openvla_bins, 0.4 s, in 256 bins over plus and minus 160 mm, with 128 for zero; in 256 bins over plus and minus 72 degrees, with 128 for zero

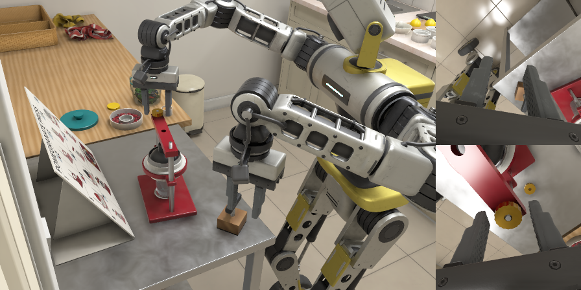R -161 -93 1136, -4 83 56, -100 -8 4, 46. L 47 108 758, -4 83 56, -89 -28 36, 36. Base. Camera 803, 4 -83 -56

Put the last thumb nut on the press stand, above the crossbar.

126 101 135 129 100 109 107 128 128 128 128 128 128 84 128 128 128
